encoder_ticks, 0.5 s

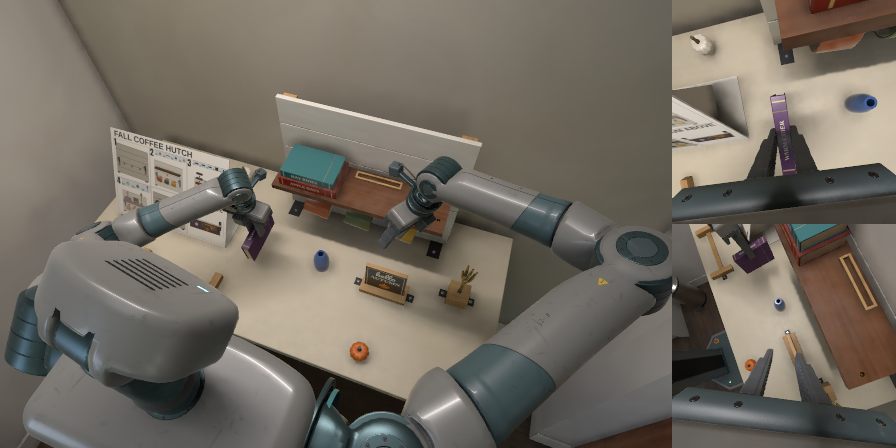R joints 98 40 -109 110 97 -59 7, 572 -128 319, 1 28 -96, 86 -50 -14, 40. L joints 36 39 -49 107 44 -97 46, 576 272 141, 15 6 -99, -3 -100 -6, 23. Torso joints 846. Base. Camera 13 -217 1200, 52 22 -83, 35 -93 -2
3160,2505,807,3298,3154,1373,2131,40,2462,2497,1492,3266,2546,943,2570,23,846,0,0,2048

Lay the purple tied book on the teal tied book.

3052,2460,750,3205,3053,1432,1778,40,2432,2587,1383,3511,2155,959,2600,0,845,0,0,2048
